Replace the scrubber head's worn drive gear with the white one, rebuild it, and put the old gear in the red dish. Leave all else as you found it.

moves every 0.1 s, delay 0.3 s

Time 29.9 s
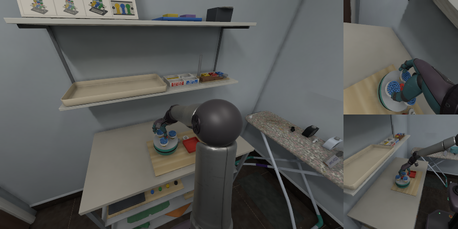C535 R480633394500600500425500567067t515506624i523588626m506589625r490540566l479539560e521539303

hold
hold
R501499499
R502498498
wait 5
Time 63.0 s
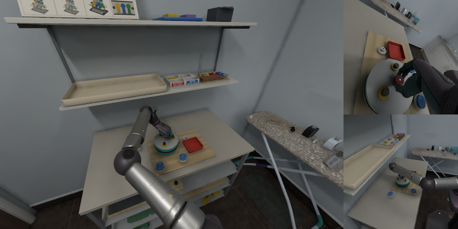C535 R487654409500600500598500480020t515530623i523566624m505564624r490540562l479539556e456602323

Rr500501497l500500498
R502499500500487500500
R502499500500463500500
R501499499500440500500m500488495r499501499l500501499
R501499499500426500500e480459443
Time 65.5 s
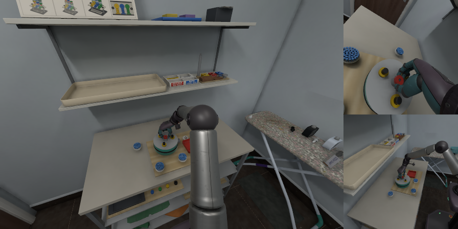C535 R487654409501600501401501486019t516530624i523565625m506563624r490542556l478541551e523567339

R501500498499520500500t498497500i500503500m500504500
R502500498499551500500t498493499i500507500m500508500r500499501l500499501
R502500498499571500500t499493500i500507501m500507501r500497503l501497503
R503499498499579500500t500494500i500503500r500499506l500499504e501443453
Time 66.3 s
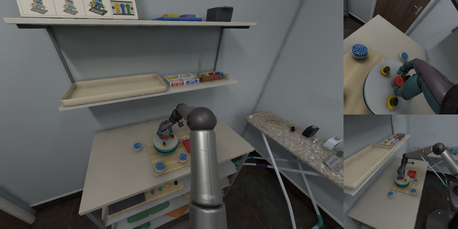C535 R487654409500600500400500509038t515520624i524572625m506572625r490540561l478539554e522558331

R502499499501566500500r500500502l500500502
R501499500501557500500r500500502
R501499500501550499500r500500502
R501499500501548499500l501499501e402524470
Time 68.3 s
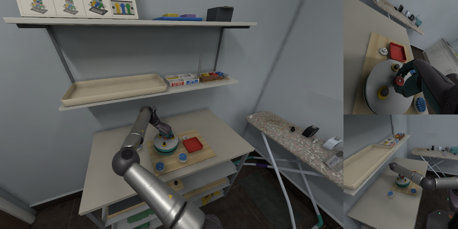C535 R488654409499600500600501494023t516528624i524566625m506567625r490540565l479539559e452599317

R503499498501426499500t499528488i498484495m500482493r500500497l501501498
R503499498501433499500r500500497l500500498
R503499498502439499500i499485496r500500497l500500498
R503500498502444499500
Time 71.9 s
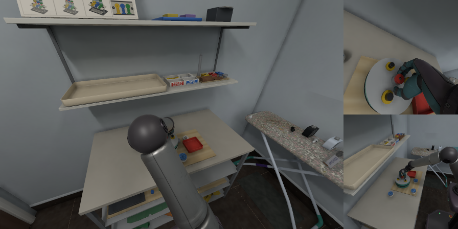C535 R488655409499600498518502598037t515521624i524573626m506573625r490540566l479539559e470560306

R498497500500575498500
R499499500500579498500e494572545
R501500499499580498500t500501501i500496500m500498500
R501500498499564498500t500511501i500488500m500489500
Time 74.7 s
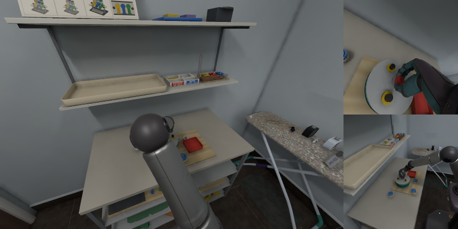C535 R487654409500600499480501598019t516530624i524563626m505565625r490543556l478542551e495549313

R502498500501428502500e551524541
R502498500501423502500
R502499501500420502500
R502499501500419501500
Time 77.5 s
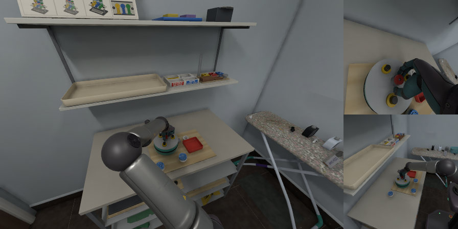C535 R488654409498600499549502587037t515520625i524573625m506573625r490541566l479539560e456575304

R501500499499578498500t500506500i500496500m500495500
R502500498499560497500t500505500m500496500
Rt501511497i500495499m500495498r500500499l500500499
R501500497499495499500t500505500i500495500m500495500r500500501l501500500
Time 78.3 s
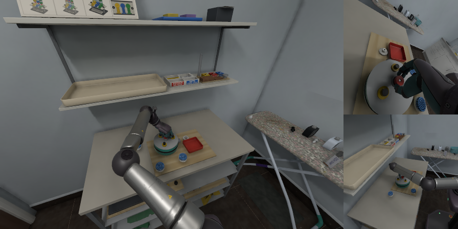C535 R488654409500600501600500491023t516528624i524566625m506566625r490540566l479539559e453599318

R501500498501425499500t501523493i498490496m500489496r500500497l500500497
R501500498501431499500t502529489i498487495m500485494r500500497
R502500497502438499500t502527490m500487495r500500497l501500497
R502500498501443499500r500500497
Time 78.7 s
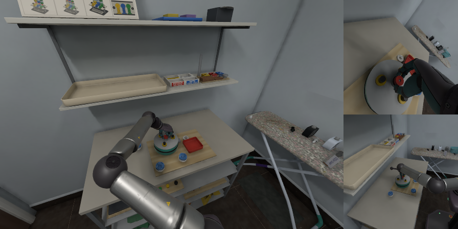C535 R488654409498600499576502565021t516528624i524564625m506566625r490541565l479539559e452581304

R502500498501447500500t500525491r500500497l501501498
R501499498501449500500r500500497l500500498e601453528
R501499499502451500500t499525491l500500498
R501499499502451500500r500501497l500500498
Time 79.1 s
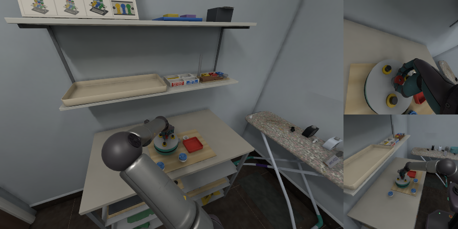C535 R488654409500600498517502598019t518530624i524564625m506565625r490540562l479539556e478555308

R501498499501445501500
R501498499500436501500
R501498500500428501500t499525491r499501498l500501499e555522540
R501498500501423502500
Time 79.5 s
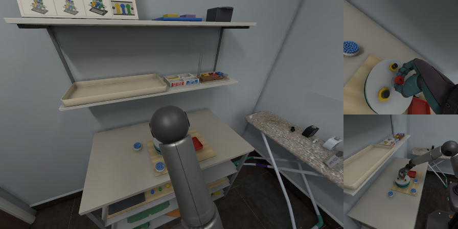C535 R488654409501600499464501593019t517530624i524564625m506565625r491541558l479540553e505548316

R501498500501420502500
R501498500500419502500r500501499l500501499e515552552
R501499500500419502500
R501499500499420501500t499523492i499491497m499489496
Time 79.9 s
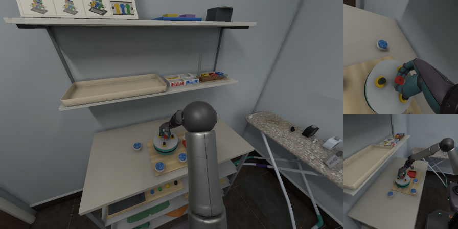C535 R487653409501600500405501531019t516529624i524563625m506565625r490542556l479541552e520556329

R501499500499438501500t499510497i499496499m500495498
R501499500499462500500t500499500i500501500m500501500r500499500l500499501
R501499499500501500500t500497500i500502500m500503500
R501499499500537500500t499495500i500504500m500504500
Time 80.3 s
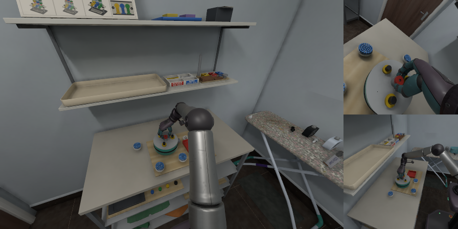C535 R487654409500600500414500448020t517529624i524564625m506565625r490542556l478541551e520574344

R501498499500563500500t498493500i500508500m500507500r500499502l500500502e511449465
R501498498500575501500t498494500i499508500m500505500r500499506l501499505
R501499498500579501500t499497500i500504500r500500505
R502499498500580500500t499499500r500500503l501500502
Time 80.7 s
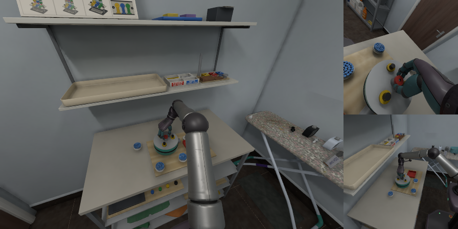C535 R487654409501600500409501457028t517525624i524567625m506568625r490541556l478540552e522569340

R502500498500580500500r500500502l500500502e472459451
R502499498501579500500r500500502
R502499498501571499500r500500502
R502499499501561499500r500500502l500500502
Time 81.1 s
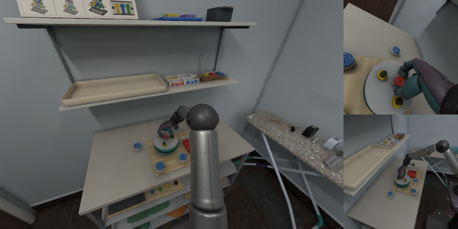C535 R487654409500600499409501541037t515521624i524573625m506572625r490541562l479540556e519553325

R501498500501553500500r500500502
R500499500502549500500r500500502l501500501
R499498500501548499500l501500501
R499497501501548499500e393549469
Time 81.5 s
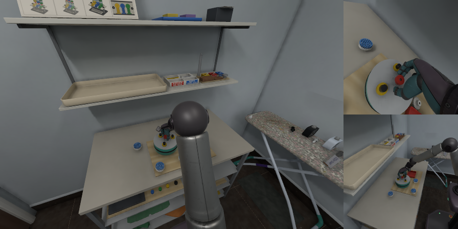C535 R488654409500600498464502593037t515520624i524573625m506572625r490541564l478539559e501548314

R498495501501550498500
R498494501502556498500
R497494501502562498500
R497495501501569498500
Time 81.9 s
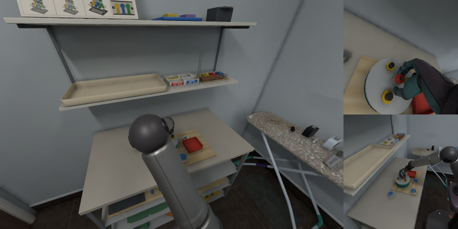C535 R488655409499600498517502598037t515520624i524573625m506572625r490541566l479539560e470560306

R498497501500575498500
R499499500500578498500
R500500499499580498500t500502500i500499500m500498500
R501500498499564498500t500512500i500489500m500489500
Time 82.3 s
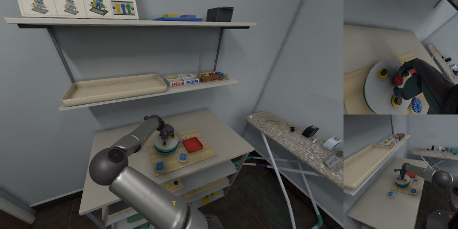C535 R488653409498600500576502565037t515520624i524573625m506572625r490541566l479539560e450587306

R502499497499542498500e521520539
R501499497t500502500i499500500m500499500
Rt501508497i499500499m500497497r500500499l500500498
R500500498499502500500t502519493i498494497m499492495r500500497
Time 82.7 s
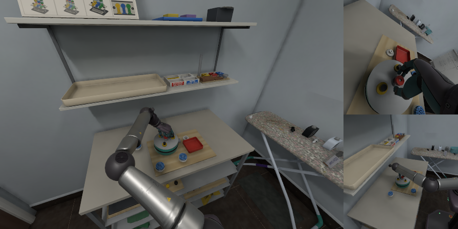C535 R488653409499600501600501490025t515527624i524567625m506567626r490541566l479539560e455600321

Rt502525491i499488497m499487495l501500497
Rt501522492r500500497
Rr500500497l501500497
R502499499500493500500t501524491m500487495r500500497
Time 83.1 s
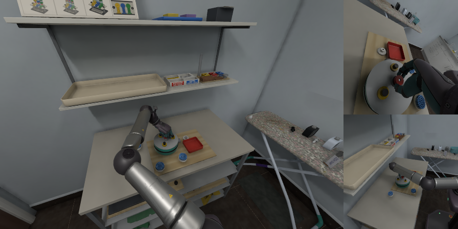C535 R487653409500600500598500480021t516530623i523566624m506566624r490541564l479539558e456601323

R501499499500471501500r500500497l500500498
R501499499500447501500t501523492i498490497m500488496r500500497l500500498e474481452
R501499498500429500500t501521493i498492497m500490496l500500498
R501499498501423499500t500519493r500501498l500501498
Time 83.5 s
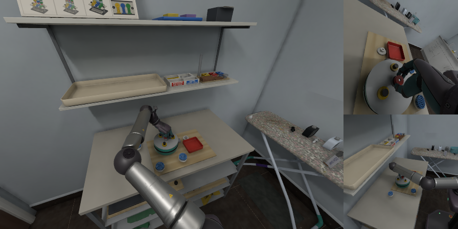C535 R488653409500600500599500483020t516530624i524564625m506565625r490540560l479539555e455600321

R502499498501424499500t500522492i499491497m499488495
R502500498501427499500t501524491i499489497r499501498l500501499
R502500498501434499500r499501499l500501499
R502500498501440500500t500524491
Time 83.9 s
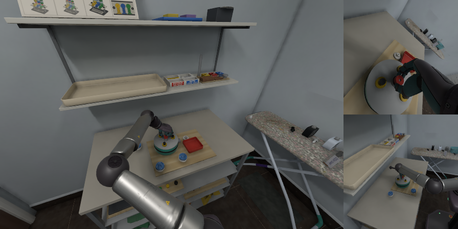C535 R488653409499600499584502554020t516530624i523565624m506565625r491541558l479540552e450586305

R502500499501445500500r500502499l500501499
R502500499501448500500
R501499499502451500500e600458528
R501499499502452501500
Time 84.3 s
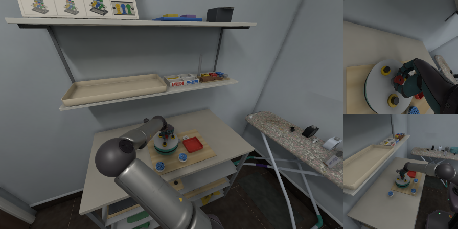C535 R488654409500600498527502596019t517530623i524565625m505565624r490542556l478541551e472559307

R501499499501450501500
R501498500501442501500e575501531
R501498500500434501500
R501498500500427502500t499523492
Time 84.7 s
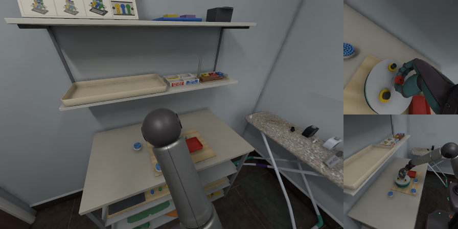C535 R488654409501600499473501596019t517530623i524565625m505565624r490543556l478542551e502548315

R501498500500422502500
R501498501500420503500
R501498501500419502500e512555552
R501499500499419502500t500525490i499491497m501490496
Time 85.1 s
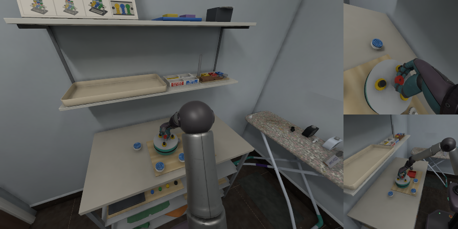C535 R487653409502600499416502554020t515530624i524564624m505565624r490543556l478542551e518553326

R501499500499425501500t499518494i499494498m500493498
R501499500499445501500t499505499i499498500m500498500
R501499500499473500500t500498500i500501500m499501500
R501499499500513500500t499496500i500503500m499503499
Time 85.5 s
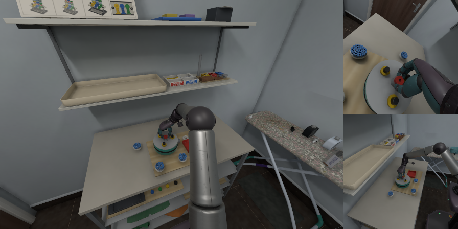C535 R487653409500600501409501459020t516529624i524564624m506565624r490543556l478542551e521571342

R501499499500546500500t499494500i500505500m500505500
R501498498500568500500t498493500i500508500m500506500r500499502l500499501e510445461
R501498498500577501500t499495500r500498506l501498505
R502499498500580501500t500498500i500503500m501503500r500498504l500498504
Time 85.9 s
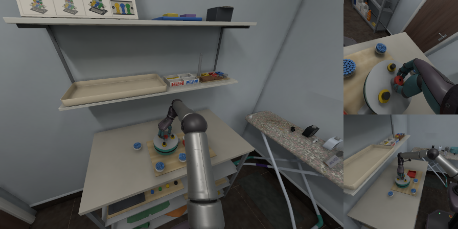C535 R488653409500600500415501447026t516526624i524567625m505567624r490543556l478542551e521572343

R502499499500581500500r500498506l501499506
R503499498500580500500m501501501r500499505
R502499498500578500500l501500504e453471456
R502499498501569500500r500500502
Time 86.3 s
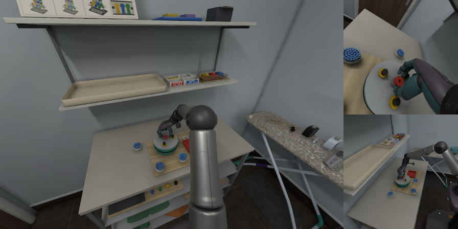C535 R487653409500600500404500526037t515520624i524573625m506572625r490541561l478540555e520555328

R501498499501559500500r500500501
R501498500502551499500
R500498501502548499500
R500498501501548499500
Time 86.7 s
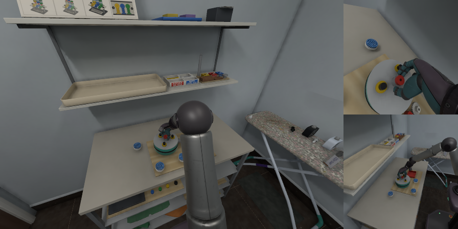C535 R488654409500600498455502589038t515521624i524573625m506573625r490540565l479539559e505548316

R499496501501549499500e395554470
R499494501501552499500e398571472
R498494501502558499500
R497494501502564498500
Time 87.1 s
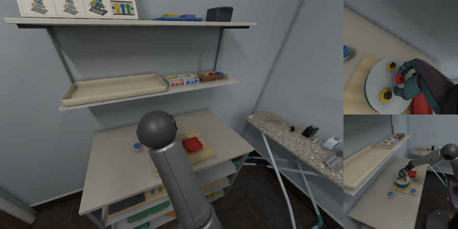C535 R488655409499600498514502599037t515521624i524573625m507573626r490540566l479540560e476556308

R497496501501571498500
R498497501500576498500
R500499500500580498500
R501500499500577498500t500505501i500495501m500494500e521547561
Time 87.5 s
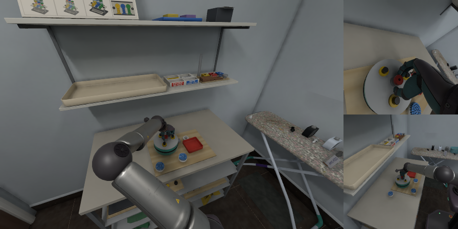C535 R488654409498600499566502575037t515521624i524573625m507573626r490540566l479540560e451583304

R501500498499558498500t500511501i500489501m500488500
R501499497499531498500t500508500i500492500m500492500
R501499497499491499500t500508498i499496499m500496499l500500499
R500499498499457500500t501516495i499495498m499492496r500500497l500500497e479487462
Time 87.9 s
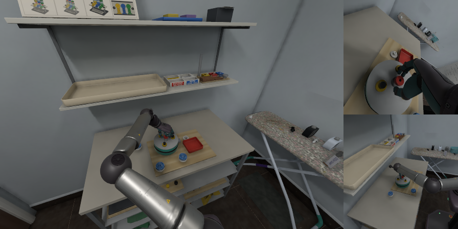C535 R488653409499600501600501493028t515525625i524568626m507567626r490540566l479540560e454599319

R500499498499434500500t502526490i498490496m499488494
R501498498500424500500t501525490i499488496m499487494r500500497
R502498497501423499500t501526491i499487496m500485494r500500497l501501498
R502498497501425499500t500525491l501501498
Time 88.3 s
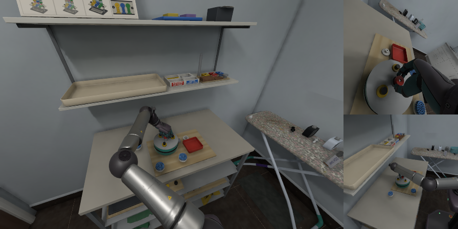C535 R488653409499600500598501519020t517530624i523564625m506565625r490540563l479540557e451597313

R503499498501432499500i498488496r500500497l501501498
R502499498501439499500t500526490r500500497l500500498
R502500498501444499500
R502499498501447500500r500501498l500500498e600439525
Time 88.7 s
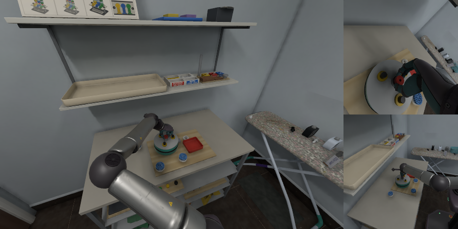C535 R488653409499600499560502580019t517530624i524563625m507565625r490540561l479540555e457573303

R502499498501449500500
R502498499501451500500
R502498499502449500500r499501499l500501499
R502498499501442501500e578498532
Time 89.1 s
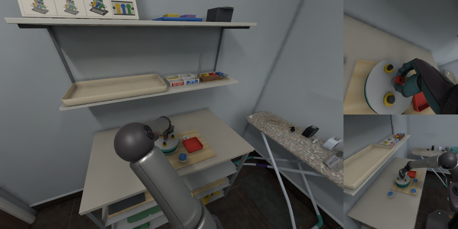C535 R488654409500600498502502600019t517530624i524564625m507565625r490541558l479541553e486551310

R502498500501434502500
R501498500501427502500t499525490r500501499l500500499
R501498501501422502500
R501498501500420502500
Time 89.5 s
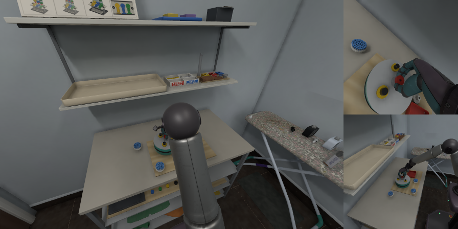C535 R487653409502600499446502584019t516530624i524564625m507565625r490542557l478542552e511548319

R502498501500419502500e512554552
R502498501500419501500t500527490i498491497r500501499
R502498501500422501500t500521493i499493498m499490496r500501500
R501498501499442501500t500507498i500497499m500496499r499500500
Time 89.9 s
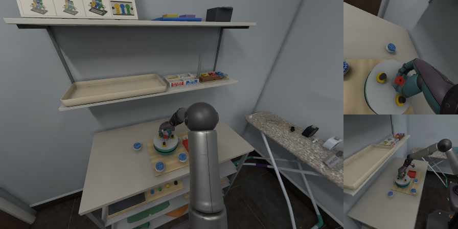C535 R487653409501600500401501516019t516529624i524562624m507564625r490542556l478541551e522561334

R501498500499469501500t499499500i500501500m500501500r500499500
R501498500500508500500t499496500i500502500m500503500
R501498499500540500500t498495500i499504500m500505500
R501498499500562500500t498493500i500508500m500508500r500500503l500499504
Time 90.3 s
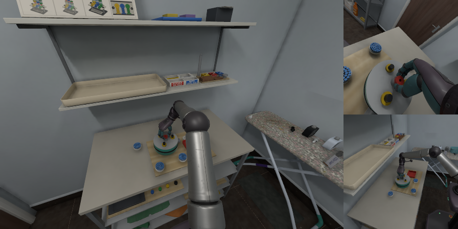C535 R488653409500600500420500440022t518528624i524564625m507565626r490542556l478541551e519577345

R501499498500572500500i499509500m500506500r500499504l500499503e504445457
R502499498500576500500t499497500i500504500m499503500r500498507l501498506
R501499498500577500500r500499505l500500503
R502499498501577500500l500500503
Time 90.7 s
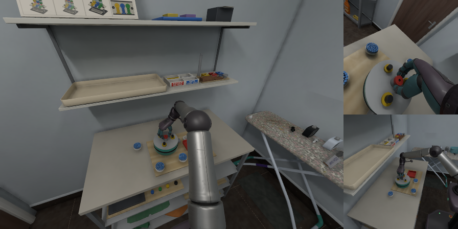C535 R487653409500600500402500478034t516522624i524570625m507572626r490542558l478541553e522564337

R502499498501575500500r500500502l500500502
R502499498501568500500t500501500r500500502
R501499499501559500500r500500502e441490468
R501499500501552500500l501500501
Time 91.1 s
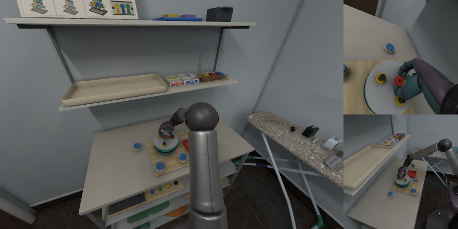C535 R487653409500600499419501559038t515520624i524573625m506573626r490541563l478540557e516550322

R500499500501548499500
R500498500501547499500
R499497500501546499500
R499496501501550499500
